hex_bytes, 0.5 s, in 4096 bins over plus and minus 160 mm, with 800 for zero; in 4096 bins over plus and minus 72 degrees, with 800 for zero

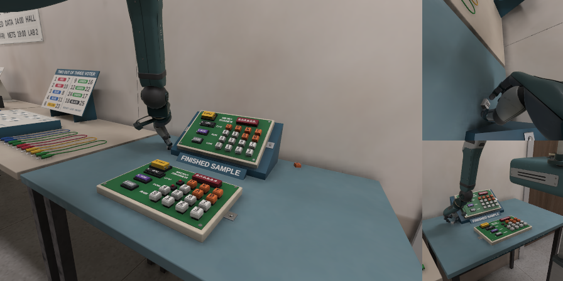R -149 254 762, 37 91 17, -42 0 91, 15, tips 16 26 124, 15 68 125, 7 43 74. Base. Camera 272, 2 29 96, 100 -5 0

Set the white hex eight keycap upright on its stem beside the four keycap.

801803809800800800ECB8028428008017C1801800800800800800800
